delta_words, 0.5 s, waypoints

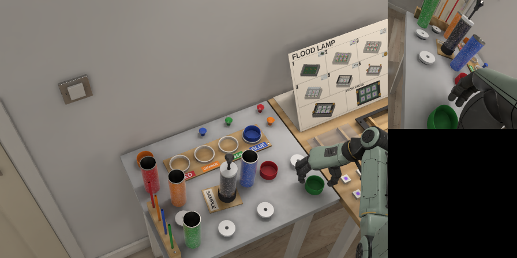R 371 1288 785, -1 100 0, -97 -1 26, 70, tips 20 11 149, 31 100 150, 8 100 150, -13 48 79. Camera 1339, -2 79 61, 100 2 0

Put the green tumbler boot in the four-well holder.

R left 1 down 18 near 1 tipaway 0 close 16t499507500i500490500m500490500r500500500
